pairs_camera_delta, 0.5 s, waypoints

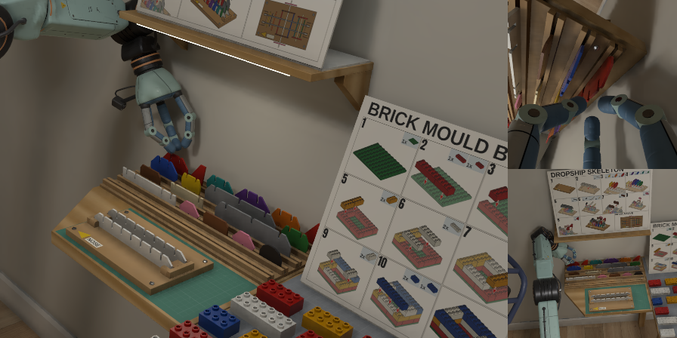R -151 -50 1343, 34 93 11, 70 -33 63, 16, tips 0 -16 147, 14 8 147, -14 8 146. Base. Camera 1322, 10 -92 -39

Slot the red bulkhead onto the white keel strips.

position x=-2 y=+21 z=+9 rotation rx=-1.9 ry=-0.8 rz=+1.5 grip=-1 index index_x=+0 index_y=+0 index_z=+0 middle middle_x=+1 middle_y=+0 middle_z=+0 | base forward=+0 left=+0 turn_left=+0.0
